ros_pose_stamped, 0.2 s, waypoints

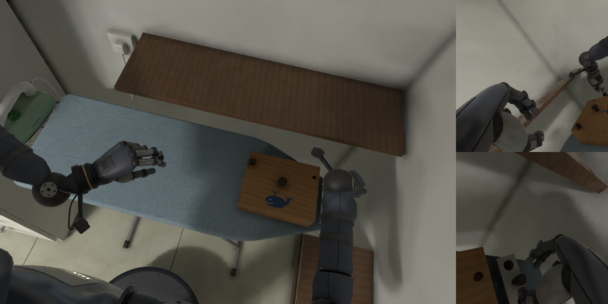R 542 -567 962, 0 0 -100, 65 -76 0, 38, tips 15 20 124, 24 73 125, 6 73 125, -10 40 66, -21 39 60. L 401 -55 1149, 47 -57 -67, -43 51 -74, 24, tips 15 -27 124, 23 -67 125, 7 -66 125, -10 -40 66, -21 -39 60. Base. Camera 120 -253 1833, 47 5 -88, 22 -97 7
right_pose: {position: {x: 0.5421, y: -0.5672, z: 0.9615}, orientation: {x: 0.939, y: 0.344, z: 0.000, w: 0.000}}
right_gripper: {position: 0.0378}
right_thumb: {thumb_x: 0.0152, thumb_y: 0.0202, thumb_z: 0.1243}
right_index: {index_x: 0.0236, index_y: 0.0728, index_z: 0.1249}
right_middle: {middle_x: 0.0062, middle_y: 0.0732, middle_z: 0.1249}
right_ring: {ring_x: -0.0099, ring_y: 0.0398, ring_z: 0.0656}
right_little: {little_x: -0.0214, little_y: 0.0391, little_z: 0.0596}
left_pose: {position: {x: 0.4008, y: -0.0546, z: 1.1486}, orientation: {x: -0.313, y: 0.858, z: -0.383, w: 0.137}}
left_gripper: {position: 0.0243}
left_thumb: {thumb_x: 0.0147, thumb_y: -0.0271, thumb_z: 0.1241}
left_index: {index_x: 0.0234, index_y: -0.0666, index_z: 0.1253}
left_middle: {middle_x: 0.0065, middle_y: -0.0663, middle_z: 0.1251}
left_ring: {ring_x: -0.0099, ring_y: -0.0405, ring_z: 0.0664}
left_little: {little_x: -0.0209, little_y: -0.0388, little_z: 0.0597}
base: {forward: 0.0000, left: 0.0000, turn_left: 0.000}

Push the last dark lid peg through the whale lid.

right_pose: {position: {x: 0.5421, y: -0.5672, z: 0.9575}, orientation: {x: 0.939, y: 0.344, z: 0.000, w: 0.001}}
right_gripper: {position: 0.0269}
right_thumb: {thumb_x: 0.0162, thumb_y: 0.0322, thumb_z: 0.1223}
right_index: {index_x: 0.0236, index_y: 0.0688, index_z: 0.1249}
right_middle: {middle_x: 0.0062, middle_y: 0.0682, middle_z: 0.1239}
right_ring: {ring_x: -0.0099, ring_y: 0.0408, ring_z: 0.0646}
right_little: {little_x: -0.0214, little_y: 0.0391, little_z: 0.0576}
left_pose: {position: {x: 0.4009, y: -0.0548, z: 1.1484}, orientation: {x: -0.313, y: 0.859, z: -0.384, w: 0.129}}
left_gripper: {position: 0.0241}
left_thumb: {thumb_x: 0.0147, thumb_y: -0.0258, thumb_z: 0.1240}
left_index: {index_x: 0.0236, index_y: -0.0675, index_z: 0.1252}
left_middle: {middle_x: 0.0066, middle_y: -0.0661, middle_z: 0.1250}
left_ring: {ring_x: -0.0099, ring_y: -0.0406, ring_z: 0.0664}
left_little: {little_x: -0.0206, little_y: -0.0387, little_z: 0.0597}
base: {forward: 0.0001, left: 0.0000, turn_left: 0.001}
